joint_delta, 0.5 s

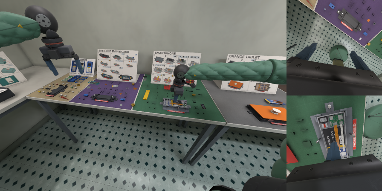R joints 112 65 -116 126 -87 81 -15, 613 -328 47, -1 -3 -100, -96 29 0, 0. L joints 111 57 -89 113 -73 102 -122, 669 283 279, 0 0 -100, 0 -100 0, 110. Torso joints 537. Base. Camera 145 -16 487, 78 -14 -61, -17 -98 0

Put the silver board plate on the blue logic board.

R490336497377470537283501 L500501500502500499501500 T501 B500500499
